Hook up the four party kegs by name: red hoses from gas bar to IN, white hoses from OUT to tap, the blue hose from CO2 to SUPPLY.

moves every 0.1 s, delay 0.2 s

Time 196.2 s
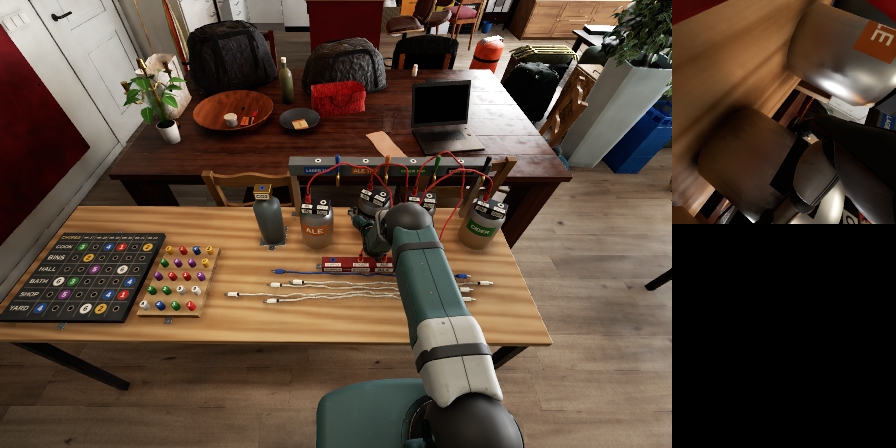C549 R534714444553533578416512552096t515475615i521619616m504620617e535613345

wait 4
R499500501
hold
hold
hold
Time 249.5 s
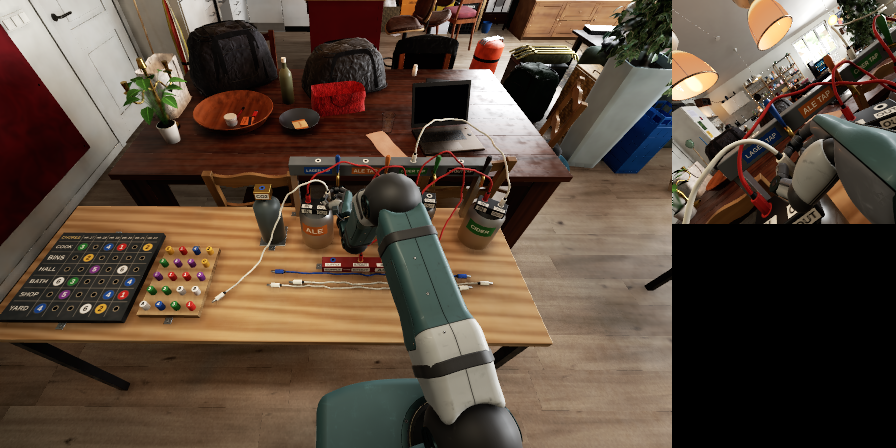C549 R488675434423518561561497579002t517535605i518558608m506545563e522591339

R496502504t504520488i505479485
Rt504517491i504482488m500500498
Rt503513494i503486491
Rt503510495i503488493m500500499
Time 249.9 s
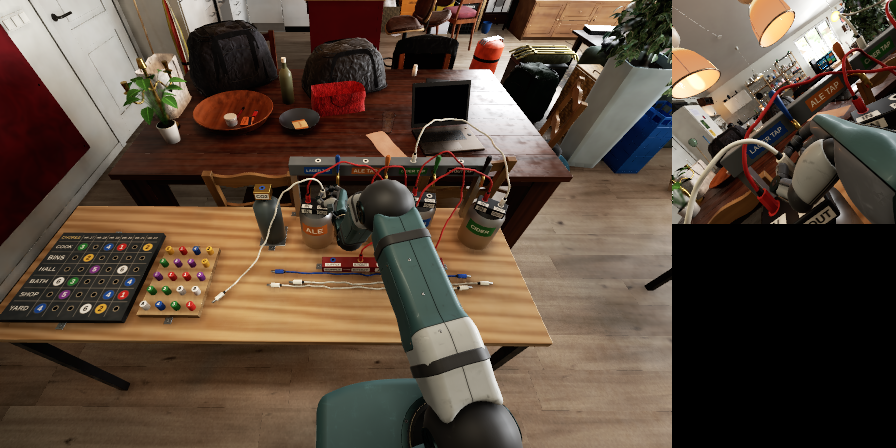C549 R486676436422518560561497579002t517535605i518558608m506545562e521594339

hold
hold
hold
R500500500i496488492m500500501
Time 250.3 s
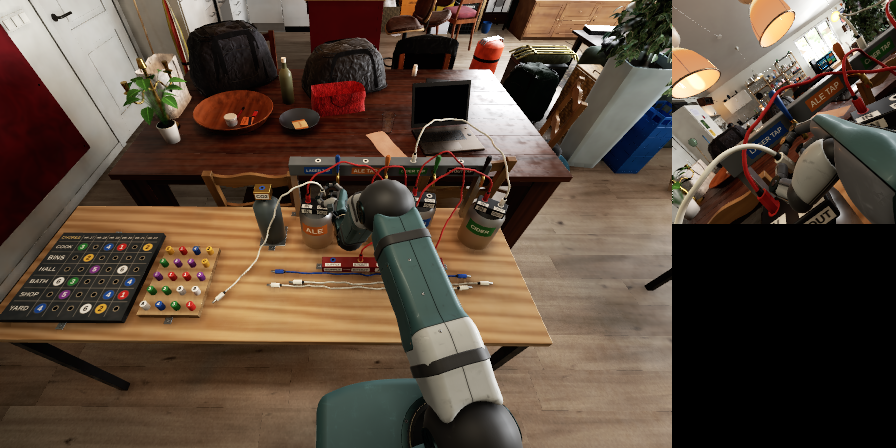C549 R486676436422518560561497579002t517535605i525558608m506545561e521594339

hold
hold
hold
Rt504511495
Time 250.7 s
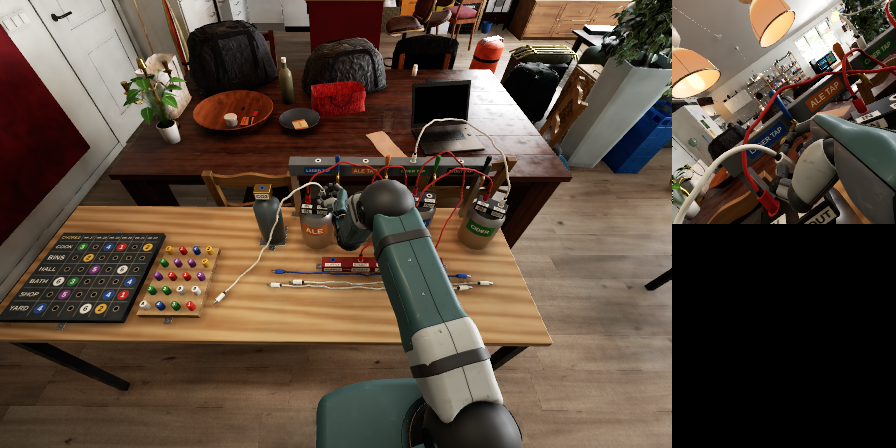C549 R486676436422518560561497579002t517535605i523558608m506545562e521594339

hold
hold
hold
hold
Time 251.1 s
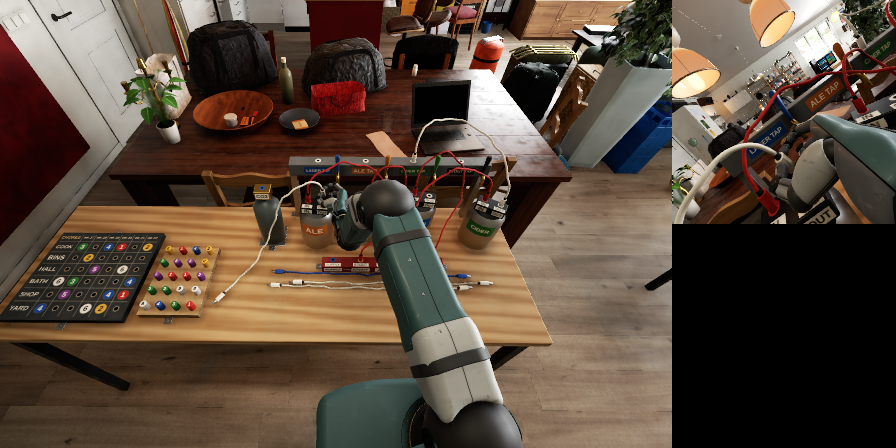C549 R486676436422518560561497579002t518535605i523558608m506545562e521594339

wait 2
R499503499t505511495i498487491
R499507499
R499510499
R500511500500500501500
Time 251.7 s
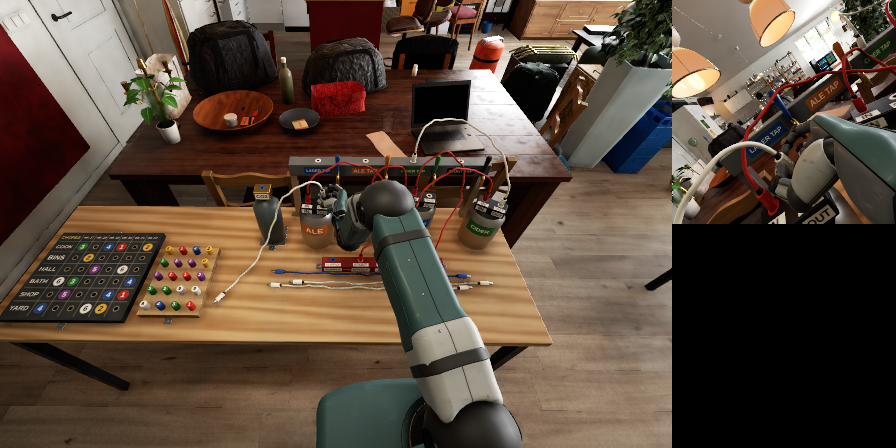C549 R486677436422518560561497579002t519534605i522558608m506545562e521595339

R501507501497500502500
R501505502495501503500
R501507501
R501510500
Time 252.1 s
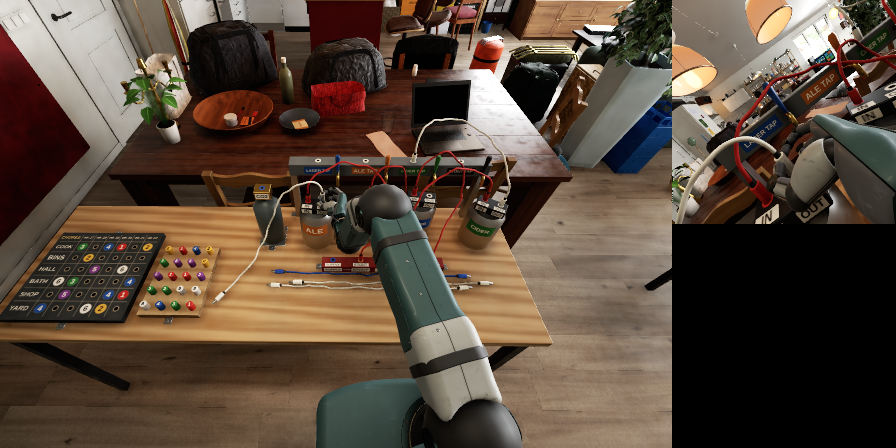C549 R486680437422518560561501579003t520534606i522558608m506545562e521597340

R500509499499500500500t502513494i499486491
R500506500t502516492i500484489
Rt502518491i501482488
R500504499t503520489i503480487
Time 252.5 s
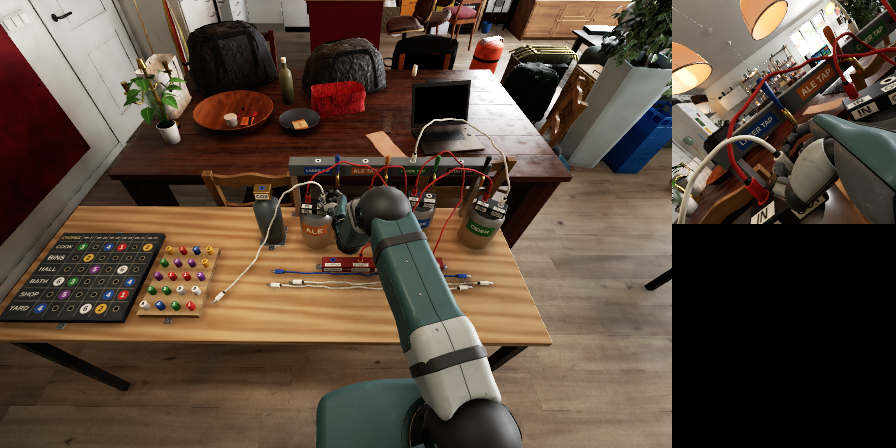C549 R486682437422518560561503579002t521534605i519558608m506545562e521598340

Rt503522487i505479486
Rt503521488i505480487
R500503498t501510495i502489494
R500501499t500499500i500499500
R500498499498500498500t500497501i500502500
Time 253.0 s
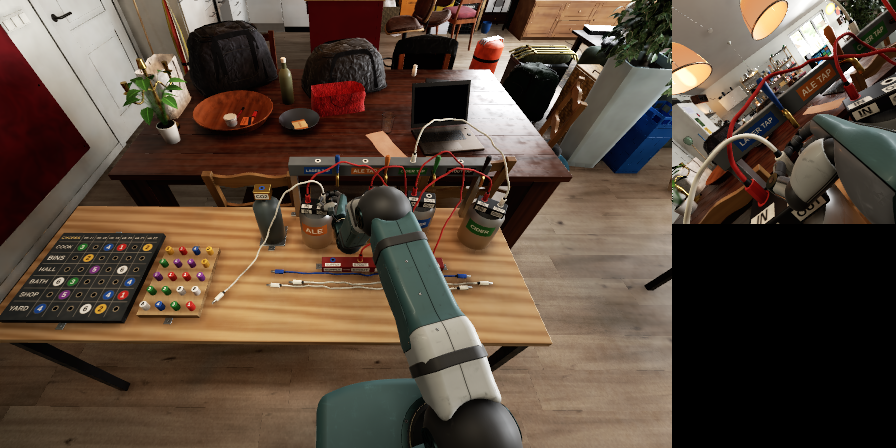C549 R486682437422518560561502579002t521535605i518558608m506545562e521598340

R500496499497499495500t500495500i499503499
R500492499496499493500t500496501i500503499
R501487499495499492500t500497499
R501486500495498492500t500500499i500502500m500500501
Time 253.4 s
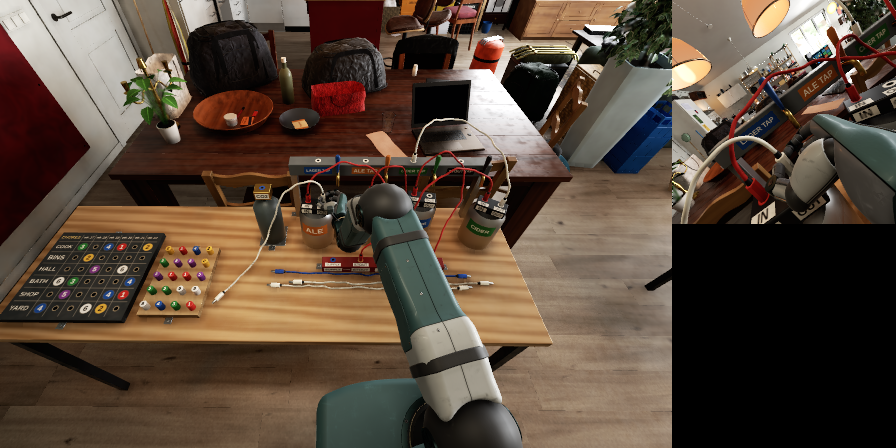C549 R486681437423523559561502579008t521531606i518562608m506545562e521594339

R500490500495498491500t499500500m500499505
R500495500t498500501m500499506
R500498500498499497500t498500501i500501500m500500506
Rt498500500m500500506
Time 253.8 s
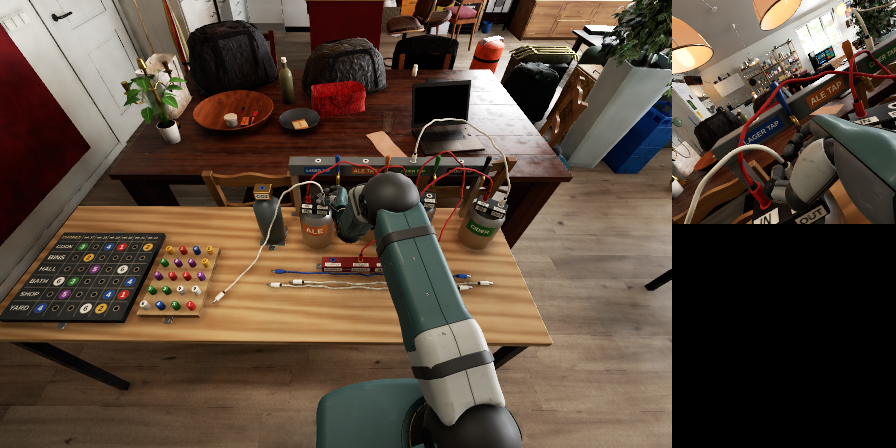C549 R486677436425536555559500581010t520529606i518564607m506545565e522587337

Rm500500505
R500499500t499501500i500499500m500499505
R499500500t499505500i500495500
R498501501
